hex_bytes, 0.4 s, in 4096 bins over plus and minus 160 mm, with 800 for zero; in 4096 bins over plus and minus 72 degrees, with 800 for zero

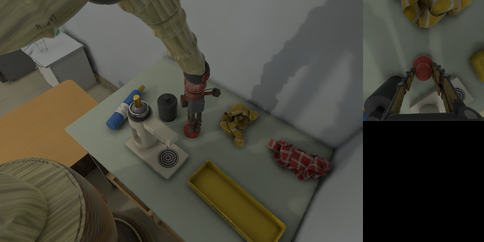R 55 738 522, 1 100 0, 23 0 -97, 49. Camera 801, 1 81 58, 100 -2 0

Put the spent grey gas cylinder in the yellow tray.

8077FE7E6800800800960
